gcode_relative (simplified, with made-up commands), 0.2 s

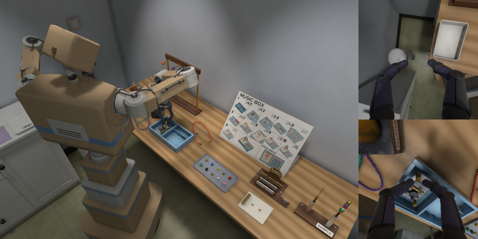R 346 -270 60, 0 0 -100, 11 -99 0, 17, tips 0 -17 146, 0 16 147. L 481 302 153, 32 1 -95, -27 -96 -10, 44, tips 0 30 146, 0 -30 146. Base. Camera -650 -705 1069, 69 24 -69, 29 -96 -4

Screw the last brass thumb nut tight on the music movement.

T1 G91 G1 X0.0 Y0.0 Z0.0 A0.0 B0.0 C0.0 S9.1
T1 M100 (thumb) 0.0 6.0 0.1
T1 M100 (index) 0.0 -4.3 0.2
T2 G91 G1 X0.0 Y0.0 Z0.0 A0.0 B0.0 C0.0 S43.5
